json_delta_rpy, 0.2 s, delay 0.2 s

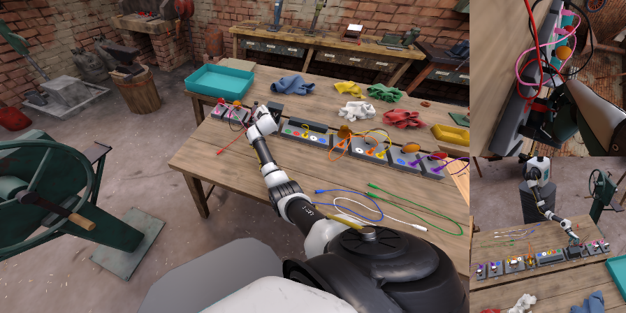R 671 -488 869, 31 -82 -49, 94 34 4, 0, tips 16 38 106, 20 53 108, 7 45 63, -10 43 56, -22 42 51. Base. Camera 100 -35 1390, 57 -27 -78, -39 -92 3

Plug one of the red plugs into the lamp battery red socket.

{"arm": {"position": {"x": -1.9, "y": 1.7, "z": -1.9}}}
